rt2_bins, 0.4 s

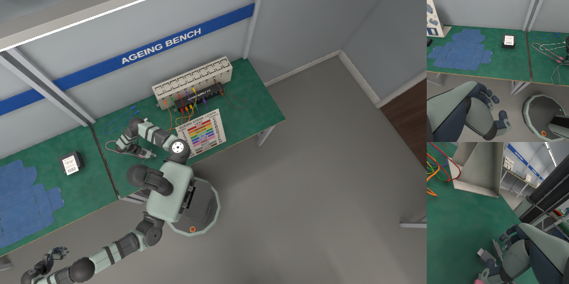R 344 -232 818, -4 -26 -97, -98 20 -1, 26, tips 13 14 91, 13 69 92, 6 36 62, -8 34 55. L 445 428 1146, -58 -42 -70, -81 18 56, 9, tips 14 -24 90, 14 -55 92, 5 -36 62, -9 -34 55. Base. Camera -172 76 2523, 7 -29 -95, -95 -31 2

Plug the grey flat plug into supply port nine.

0 124 146 127 145 123 128 145 128 127 128 128 129 128 128 128 128 128 128 128 128 128 128 128 128 128 225 128 128 128 128 128 128 128 128 128 128 128 128 128 128 128
